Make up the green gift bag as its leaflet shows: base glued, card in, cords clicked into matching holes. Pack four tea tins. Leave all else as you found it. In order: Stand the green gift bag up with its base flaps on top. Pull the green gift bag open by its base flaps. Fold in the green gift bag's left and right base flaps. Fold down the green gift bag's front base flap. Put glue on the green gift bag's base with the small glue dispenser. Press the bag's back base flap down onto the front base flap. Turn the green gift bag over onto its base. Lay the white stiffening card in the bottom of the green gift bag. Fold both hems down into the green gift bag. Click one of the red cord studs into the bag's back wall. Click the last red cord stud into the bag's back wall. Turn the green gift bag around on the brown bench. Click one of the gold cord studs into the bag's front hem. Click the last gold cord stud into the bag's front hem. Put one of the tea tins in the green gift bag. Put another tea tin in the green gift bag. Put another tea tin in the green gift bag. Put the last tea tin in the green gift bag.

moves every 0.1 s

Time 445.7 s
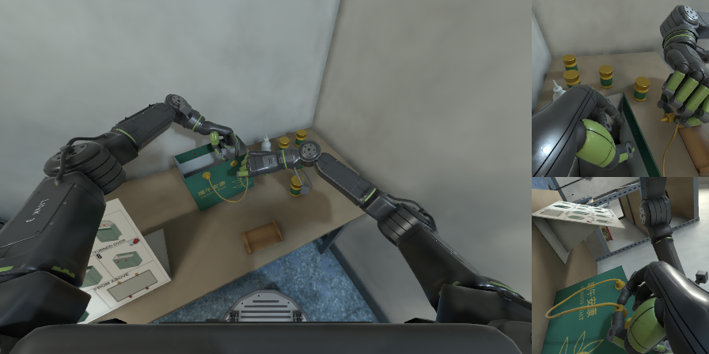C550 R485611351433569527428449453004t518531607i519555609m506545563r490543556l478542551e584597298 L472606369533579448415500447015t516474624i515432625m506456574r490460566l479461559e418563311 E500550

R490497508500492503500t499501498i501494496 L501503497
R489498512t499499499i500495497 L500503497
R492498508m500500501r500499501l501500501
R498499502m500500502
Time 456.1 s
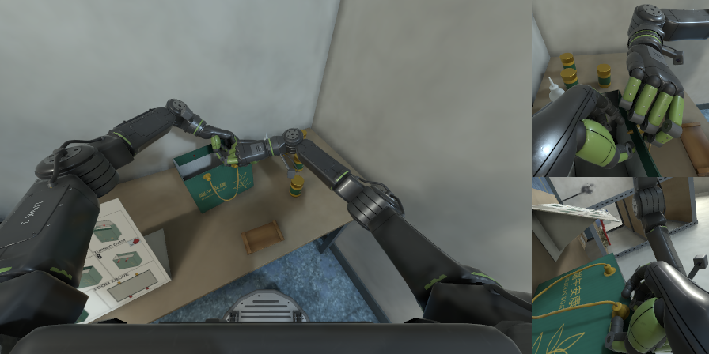C550 R475611362431569521432447450016t517525607i517569608m506543575r490540566l479539560e567592306 L473608366533579448416500446015t515474625i515432626m506456574r490460566l479461559e415563309 E500550

hold
hold
hold
hold
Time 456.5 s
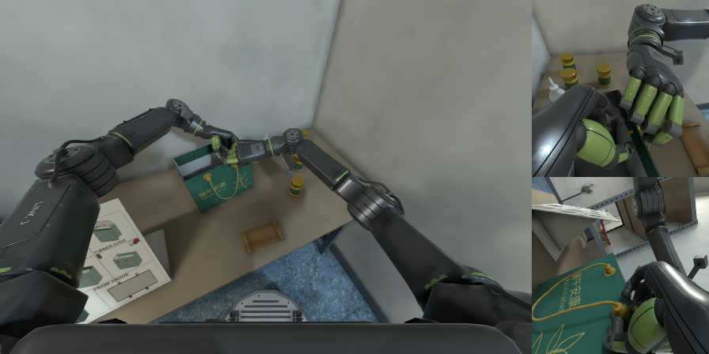C550 R475611362431569521432447450016t517525607i517569608m506543575r490540566l479539560e567592306 L473608366533579448416500446015t515474625i515432626m506456574r490460566l479461559e415563309 E500550

hold
hold
hold
R506493496 L498495502
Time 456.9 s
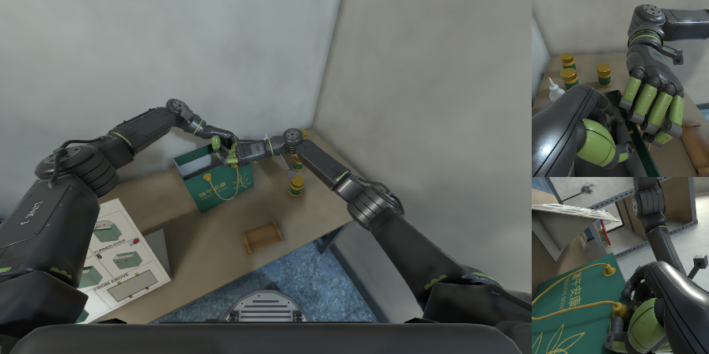C550 R475611362431569521432447450016t517525607i517569608m506543575r490540566l479539560e567592306 L473608366533579448416500446015t515474625i515432626m506456574r490460566l479461559e415563309 E500550

R512488494 L496489505501500501500
R515487493 L498478504506500504500
R515488491 L499469502510500506500
R518489483 L498461499512500507500
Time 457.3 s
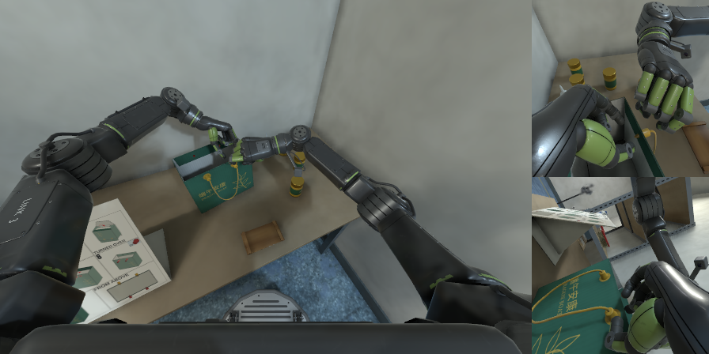C550 R480606359431569522431447450016t517525607i517569608m506543575r490540566l479539560e574592304 L472600369529584454416500446015t515474625i515432626m506456574r490460566l479461559e413558308 E500550

R520491477 L497457495511500506500
R514494483 L497454492506500504500
L496455491e495476497
L495455491e496477496
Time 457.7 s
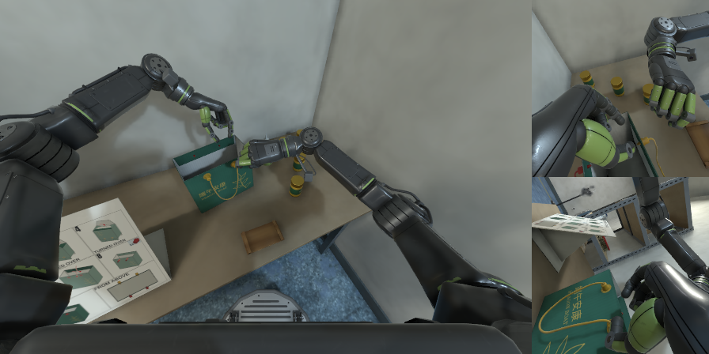C550 R486603353431569522431447450016t517525607i517569608m506543575r490540566l479539560e582593302 L470581367524590463416500447015t515474625i515432626m506456574r490460566l479461559e407547306 E500550

L493456490e495480494
L494455488e497482496
R501499498 L495459488e498483495
L498474492
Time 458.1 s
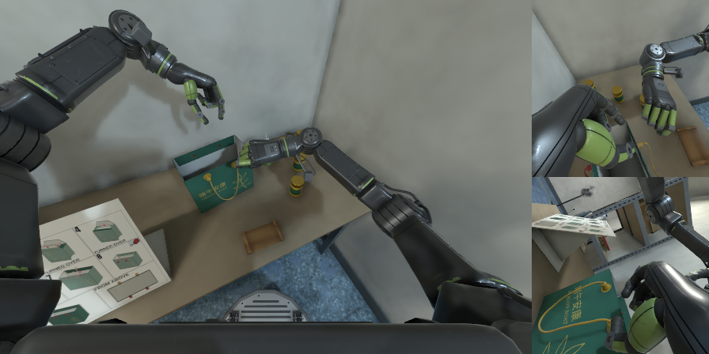C550 R486604353431569521432447450016t517525607i517569608m506543575r490540566l479539560e582593301 L467563362524590463416500446015t515474625i515432626m506456574r490460566l479461559e404539303 E500550

L500491497
hold
hold
hold
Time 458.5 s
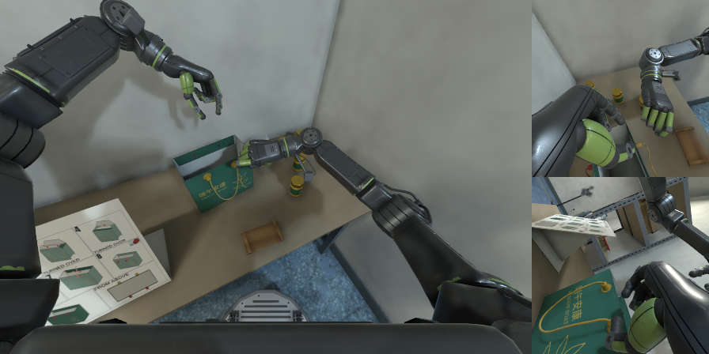C550 R486604353431569521432446450016t517525607i517569608m506543575r490540566l479539560e582593301 L467561362524590463415500447015t515474625i515432626m506456574r490460566l479461559e405538303 E500550

hold
Rt500499501i500501502
Rt501494508i500509510m499501511
Rt501482517i502522517m498511532
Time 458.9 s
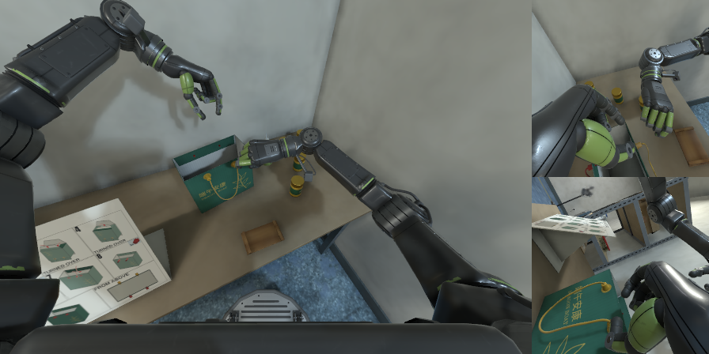C550 R486604353431569521432447450019t517523609i517571611m506543577r490540566l479539560e582593301 L467561362524590463415500447015t515474625i515432626m506456574r490460566l479461559e405538303 E500550

Rt501472516i502531514m499539547
Rt500470508i505526505m501559538
Rt498481501i506514500m502545519
Rt497492499i505505499m502526502
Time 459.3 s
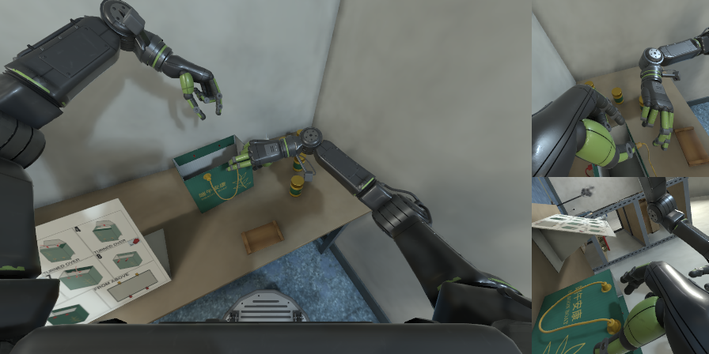C550 R486604353431569521432447450093t518491624i521604625m506595626r490540566l479539560e582593301 L467561362524590463415500447015t515474625i515432626m506456574r490460566l479461559e405538303 E500550

Rt497496499m500511499
hold
hold
R512498502497502496500t500511501i500488501m500487500
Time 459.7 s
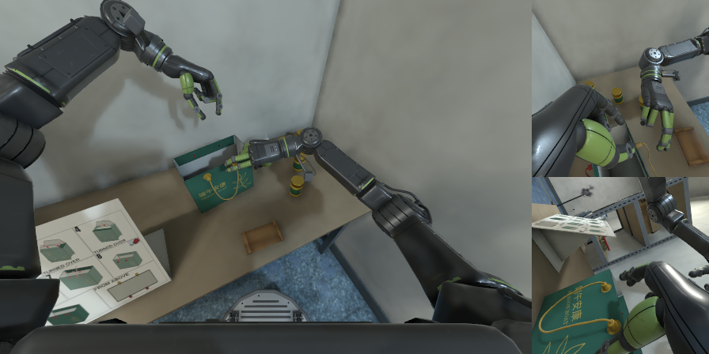C550 R486604353431569521432447450096t515488623i524606624m506606625r490540566l479539560e582593301 L467561362524590463415500447015t515474625i515432626m506456574r490460566l479461559e405538303 E500550

R523498505495505491500t500509501m500487500
R527497506493507489500t500508501i500489500m500489500e519481504
R526498505492507488500t500506500
R528498505492507487500i500499500m500498500
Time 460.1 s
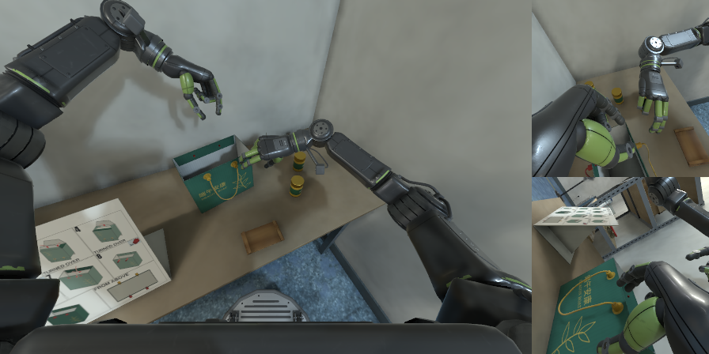C550 R497604356444581520420454462079t515498624i524592625m506593625r490540566l479539560e590586302 L467561362524590463415500447015t515474625i515432626m506456574r490460566l479461559e404538303 E500550

R529498506492507486500t500510501i500497501m500495500r500500498l500500498
R529497507492507486500t500501500i500499500m500499500r500499500l501500500
R530498507492507486500m500501500r500500501
R530498507492507487500i500501499r500500501l500500501
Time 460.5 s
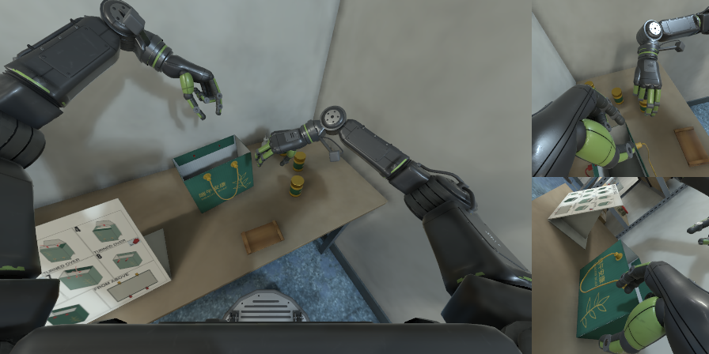C550 R510604359464592514408468477072t515503625i524590625m506590625r490540566l479539559e595578304 L467561362524590463415500447015t515474625i515432626m506456574r490460566l479461559e405538303 E500550

R530497507492507487500t500499500i500501500
R530498507492508486500
R529499507492508486500e502480505
R525501506492507486500e498480507
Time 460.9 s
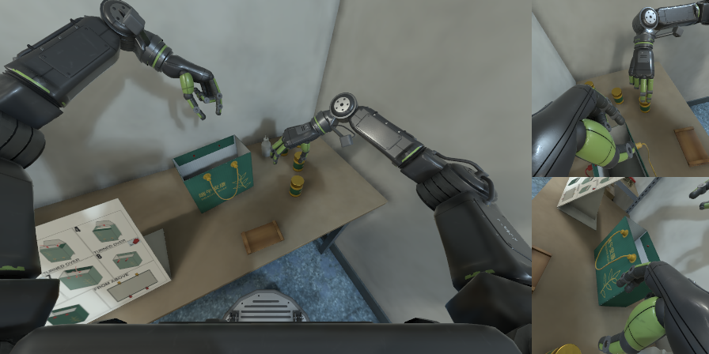C550 R524604362485599504402485491075t515502625i524592625m506592625r490540566l478539560e598570305 L467561362524590463415500447015t515474625i515432626m506456574r490460566l479461559e404538303 E500550

R522504505492507486500
R519512504492507487500
R517521504492507487500
R510533503492507486500
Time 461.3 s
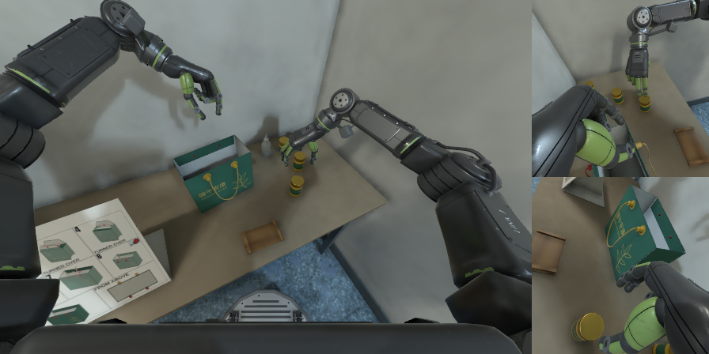C550 R534610364504600492400505503075t515502625i524592625m506592625r490540566l478539560e595566307 L467561362524590463415500447015t515474625i515432626m506456574r490460566l479461559e404538303 E500550

R503540501493507487500
R499527499496504492500
hold
hold
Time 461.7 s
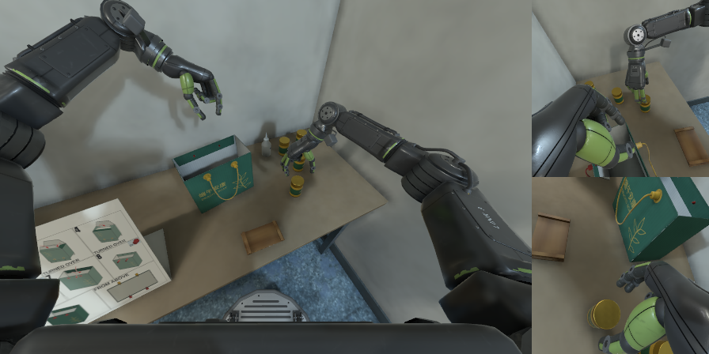C550 R535621364516597484402518508075t515502625i524592625m506592625r490540566l478539560e590569309 L467561362524590463415500447015t515474625i515432626m506456574r490460566l479461559e405538303 E500550

hold
hold
hold
hold
R500499499
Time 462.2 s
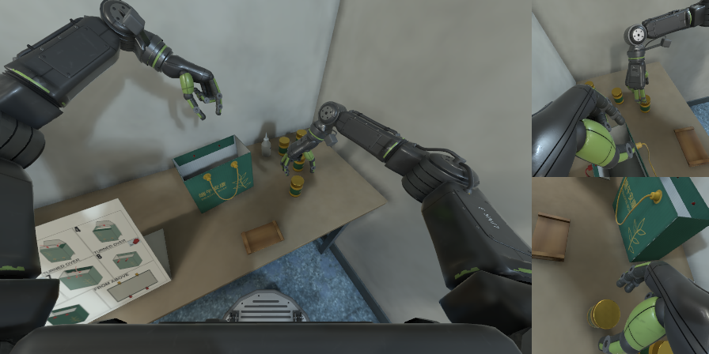C550 R535621365516597485402517508075t515502625i524592625m506592625r490540566l478539560e590569309 L467561362524590463415500447015t515474625i515432626m506456574r490460566l479461559e404538303 E500550

hold
R499500499
hold
hold
hold
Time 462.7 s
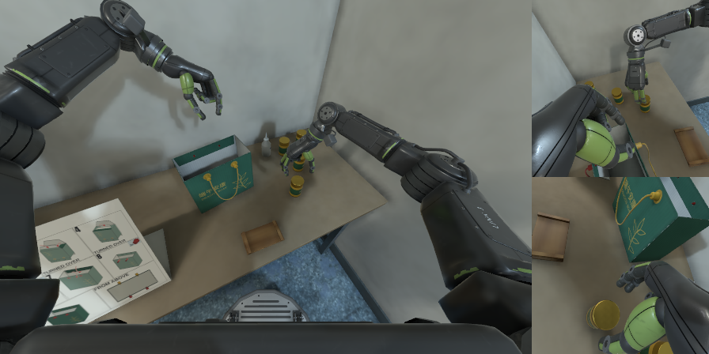C550 R534621365516598485402517508075t515502625i524592625m506592625r490540566l478539560e590569309 L467561362524590463415500447015t515474625i515432626m506456574r490460566l479461559e404538303 E500550

R502513500
R503527501
R502526500
R501518500
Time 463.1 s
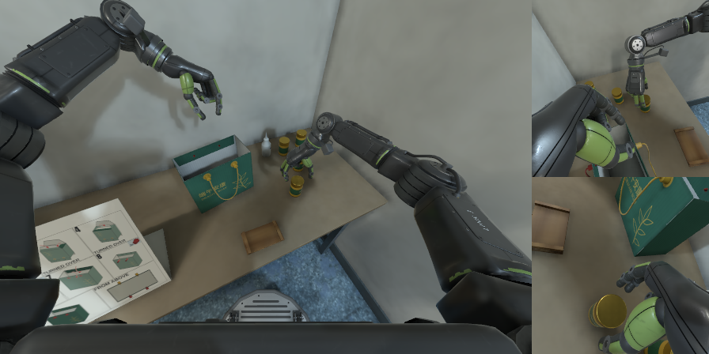C550 R535631365516597484402517508075t515502625i524592625m506592625r490540566l478539560e588573309 L467561362524590463415500447015t515474625i515432626m506456574r490460566l479461559e404538303 E500550

R500515499500500500500
R500513498
R501508498
hold
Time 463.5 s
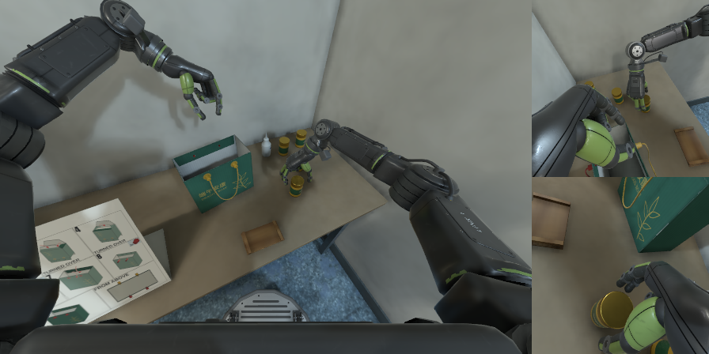C550 R535636365516597484402518508075t515502625i524592625m506592625r490540566l478539560e586576309 L467561362524590463415500447015t515474625i515432626m506456574r490460566l479461559e404538303 E500550

hold
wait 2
Rt500504500i500495500m500495500
hold
Rt500504500m500495500
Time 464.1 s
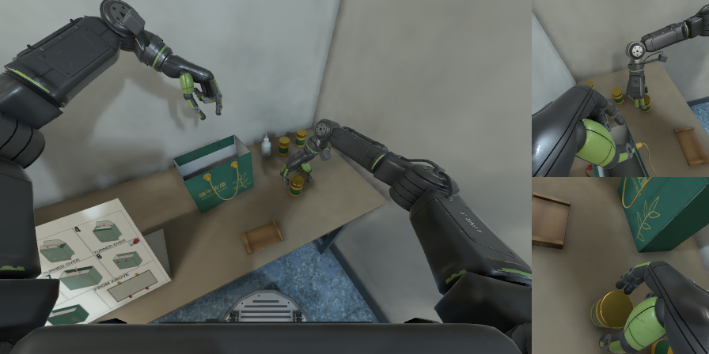C550 R535636365516597484402518508067t515505625i524587625m506588625r490540566l478539560e587576309 L467561362524590463415500447015t515474625i515432626m506456574r490460566l479461559e404538303 E500550

Rt500504500i500495500m500495500
Rt500504500i500495500m500495500
Rt500504500i500495500m500495500
Rt500504500i500495500m500495500
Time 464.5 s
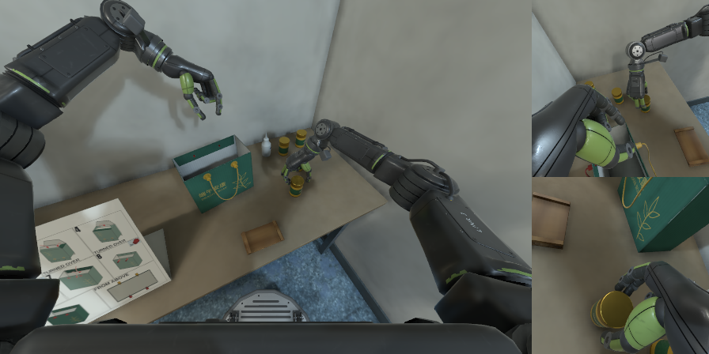C550 R535636365516597484402518508058t515509625i524582625m506582625r490540566l478539560e587576309 L467561362524590463415500447015t515474625i515432626m506456574r490460566l479461559e404538303 E500550

Rt500504500i500495500m500495500
Rt500504500i500495500m500495500
Rt500504500i500495500m500495500
Rt500504500i500495500m500495500
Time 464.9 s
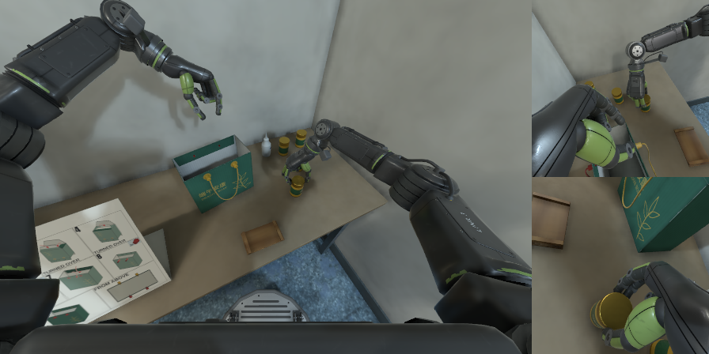C550 R535636365516597484402518508049t515513625i524576626m506577625r490540566l478539560e587576309 L467561362524590463415500447015t515474625i515432626m506456574r490460566l479461559e404538303 E500550

Rt500500499i500499500m501500500
Rt500511499i499496499m500496499r500500499l501500499
Rt501522496i499491498m500491497r500500497l501500497
Rt502530494i498486497m499487496
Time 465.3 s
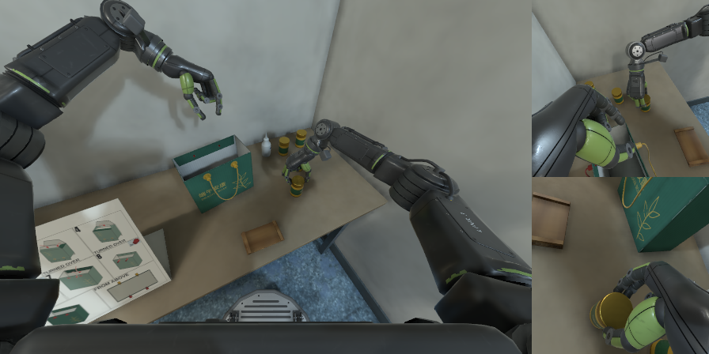C550 R535636365516597484402518508045t515515624i524576625m506576625r490540564l479539558e587576309 L467561362524590463415500447015t515474625i515432626m506456574r490460566l479461559e404538303 E500550

Rm500487496r500500497
Rt503529494i498484497m500485496r500500497l501500497
Ri499484497
Rr500500497
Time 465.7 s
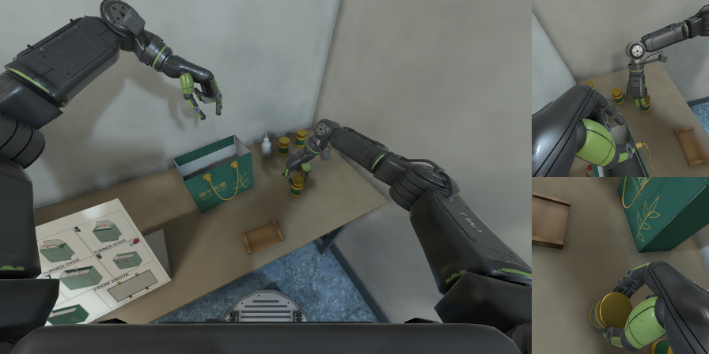C550 R535636365516597484402518508044t515516624i524575625m506575625r490540561l479539555e587576309 L467561362524590463415500447015t515474625i515432626m506456574r490460566l479461559e404538303 E500550

R500497499t502529493r500500497l500500498
R500485499e501490503
R500471499r500501497l500500498
R501463498
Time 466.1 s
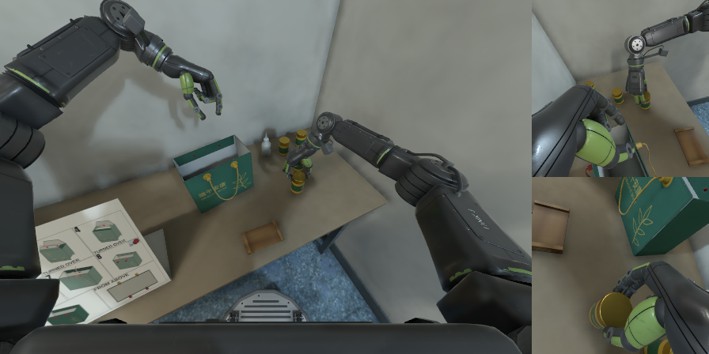C550 R535628365516597485402518508044t515516624i524575625m506575625r490540558l479539553e588572309 L467561362524590463415500447015t515474625i515432626m506456574r490460566l479461559e404538303 E500550

R500460498
R500454499r499501499l500501499
R500449499
R500446499e499474505
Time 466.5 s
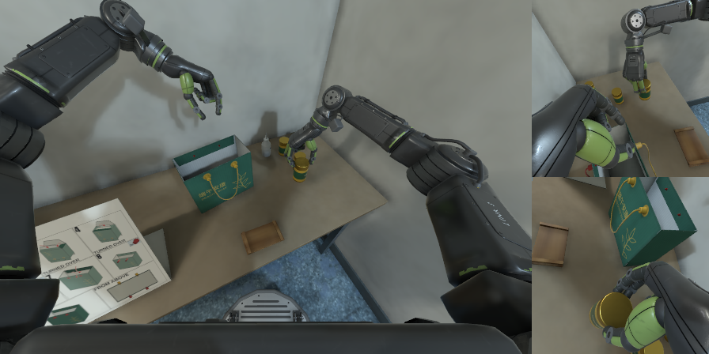C550 R535607365516598485402517508044t515516624i524575625m506575625r490541557l479540552e590564310 L467561362524590463415500447015t515474625i515432626m506456574r490460566l479461559e404538303 E500550

R500446499t503529493r500502499l500501499e497472505
R501446499e495474504
R501446499e493474504
R500446499e490473504
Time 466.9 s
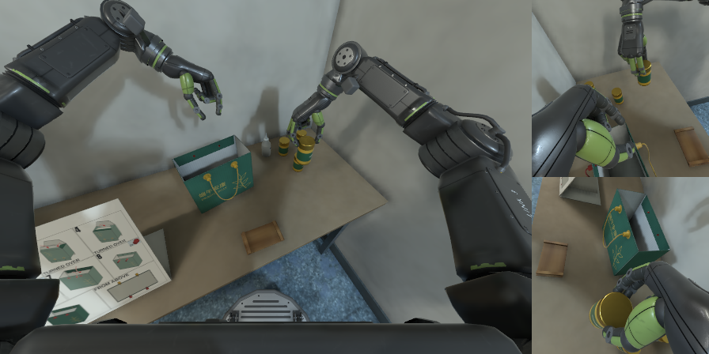C550 R535584365516598485402517508044t515516624i524575625m506575625r490543556l478541551e590552312 L467561362524590463415500447015t515474625i515432626m506456574r490460566l479461559e404538303 E500550

R500451499e487474505
R500469498
R500489498
hold
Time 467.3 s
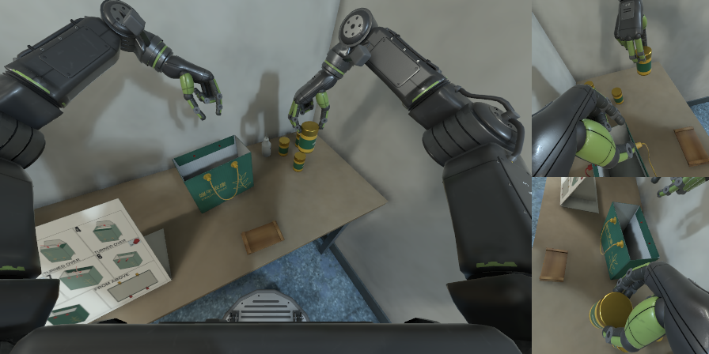C550 R535573365516597484402517508044t515516624i524575625m506575625r490543556l478541551e587545312 L467561362524590463415500447015t515474625i515432626m506456574r490460566l479461559e404538303 E500550

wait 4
R501499498
hold
hold
hold
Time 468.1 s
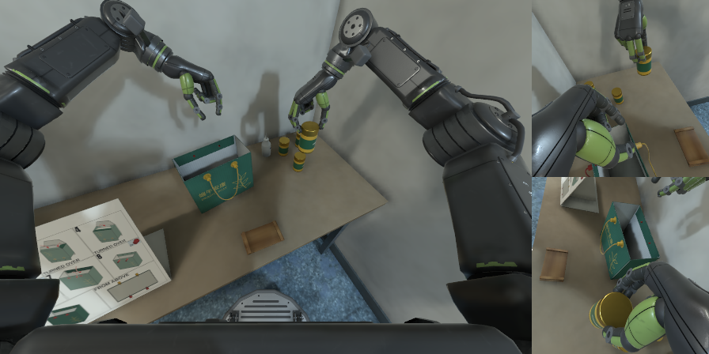C550 R535573365516597484402517508044t515516624i524575625m506575625r490543556l478541551e587545312 L467561362524590463415500447015t515474625i515432626m506456574r490460566l479461559e404538303 E500550

B500499505
B500498515
B500496527
B501494537
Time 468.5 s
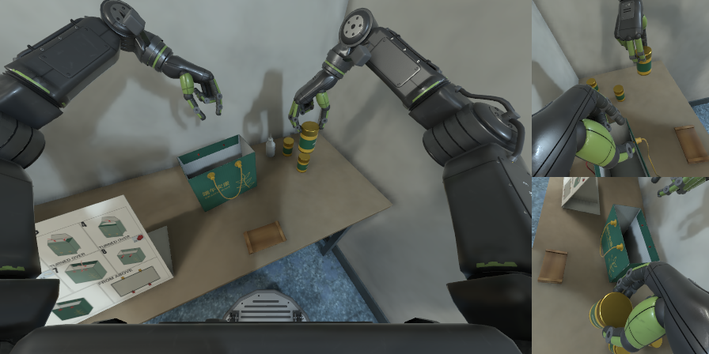C550 R535573365516597484402517508044t515516624i524575625m506575625r490543556l478541551e587545312 L467561362524590463415500447015t515474625i515432626m506456574r490460566l479461559e404538303 E500550

B501492546
B501491553
B501490561
B501489567
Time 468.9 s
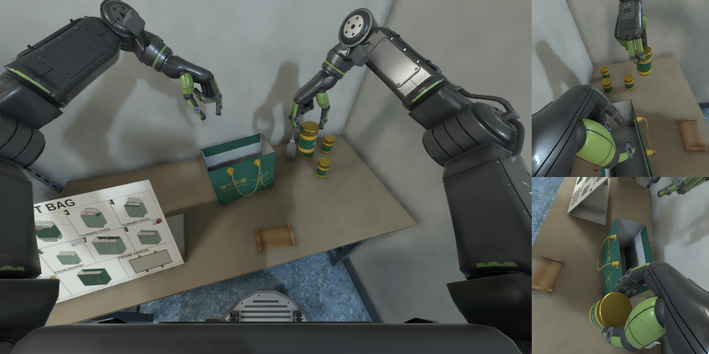C550 R535573365516597484402517508044t515516624i524575625m506575625r490543556l478541551e587545312 L467561362524590463415500447015t515474625i515432626m506456574r490460566l479461559e404538303 E500550

B502488572
B502488575
L501499499 B502488578
B502488577
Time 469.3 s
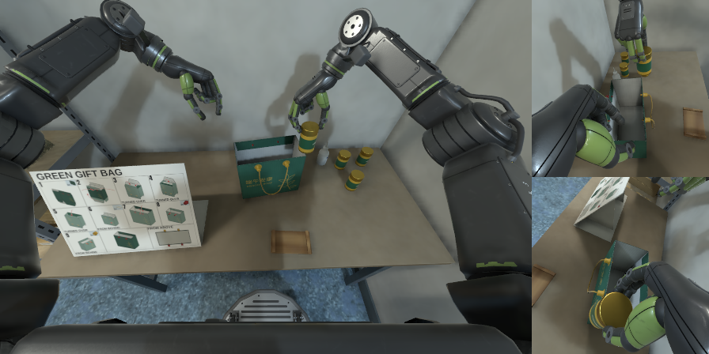C550 R535573365516597484402517508044t515516624i524575625m506575625r490543556l478541551e587545312 L467561362524590463415500447015t515474625i515432626m506456574r490460566l479461559e404538303 E500550

B502487577
B501487575
B501489569
B501490564
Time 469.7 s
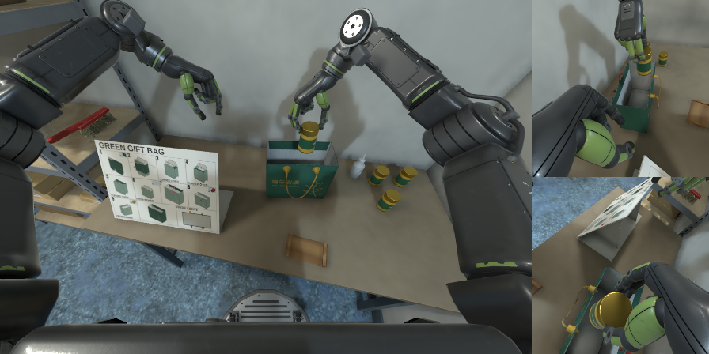C550 R535573365516597484402517508044t515516624i524575625m506575625r490543556l478541551e587545312 L467561362524590463415500447015t515474625i515432626m506456574r490460566l479461559e404538303 E500550

B501491557
B501492549
B501493540
B501495529
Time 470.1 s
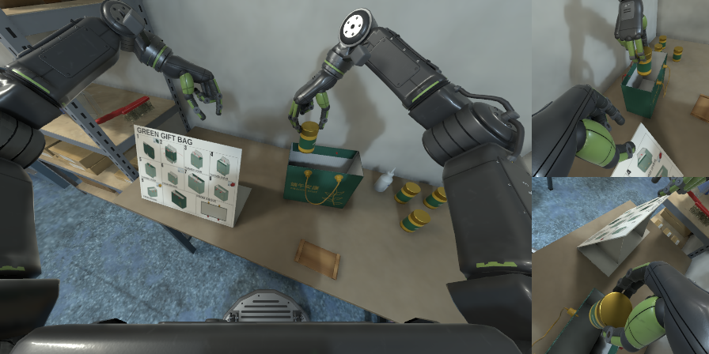C550 R535573365516597484402518508044t515516624i524575625m506575625r490543556l478541551e587545312 L467561362524590463415500447015t515474625i515432626m506456574r490460566l479461559e405538303 E500550

B500497520
B500499509
hold
hold
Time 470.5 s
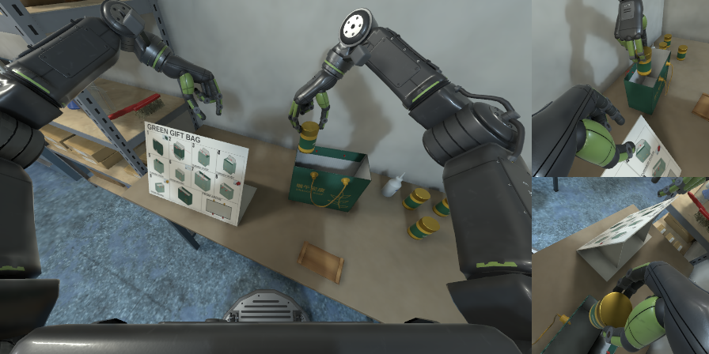C550 R535573365516597484402517508044t515516624i524575625m506575625r490543556l478541551e587545312 L467561362524590463415500447015t515474625i515432626m506456574r490460566l479461559e404538303 E500550

hold
R519503493
R537506487500501500500
R545508486
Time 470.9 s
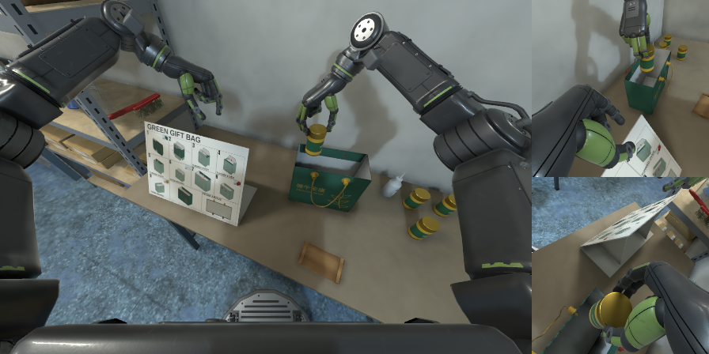C550 R543575363516597484402518509044t515516624i524575625m506575625r490543556l478541551e595547309 L467561362524590463415500447015t515474625i515432626m506456574r490460566l479461559e405538303 E500550

R545508486500501500500
R543508486500502500500
R540507487e526505482
R524503492e514501490
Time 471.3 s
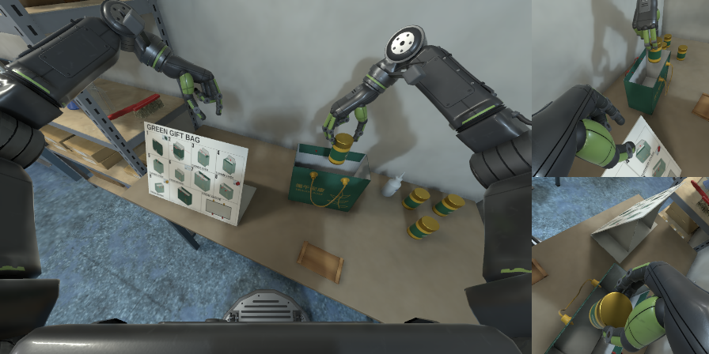C550 R562579358516598484402517511044t515516624i524575625m506575625r490543556l478541551e607551301 L467561362524590463415500447015t515474625i515432626m506456574r490460566l479461559e404538303 E500550

R507500497500500500500e503500498
Re498501501
hold
hold
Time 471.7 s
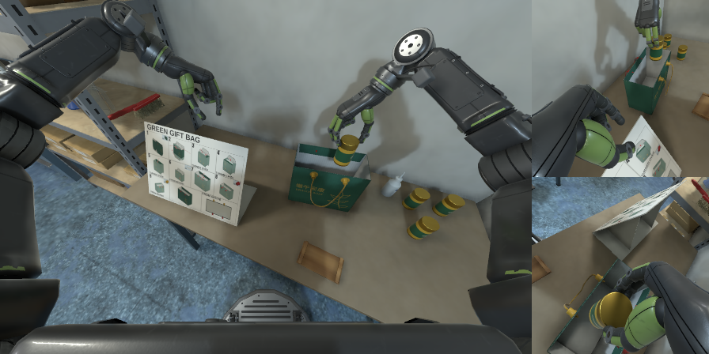C550 R564579357515598484402517511044t515516624i524575625m506575625r490543556l478541551e609551300 L467561362524590463415500447015t515474625i515432626m506456574r490460566l479461559e404538303 E500550

hold
hold
hold
R499499499
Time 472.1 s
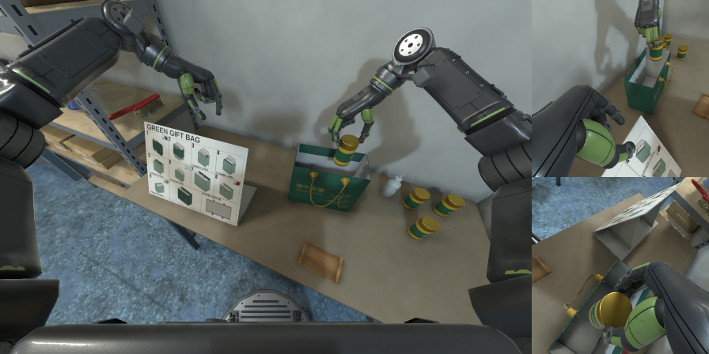C550 R564579357516598484402517511044t515516624i524575625m506575625r490543556l478541551e609551300 L467561362524590463415500447015t515474625i515432626m506456574r490460566l479461559e404538303 E500550

hold
R499499499
hold
hold
R499520498
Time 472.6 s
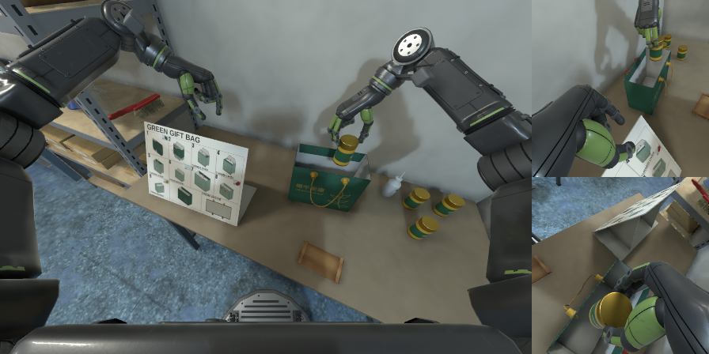C550 R564579357516598484402517511044t515516624i524575625m506575625r490543556l478541551e608551300 L467561362524590463415500447015t515474625i515432626m506456574r490460566l479461559e404538303 E500550

R499542498
R500551496e505523494
R499551495e505520493
R499552494e503521494
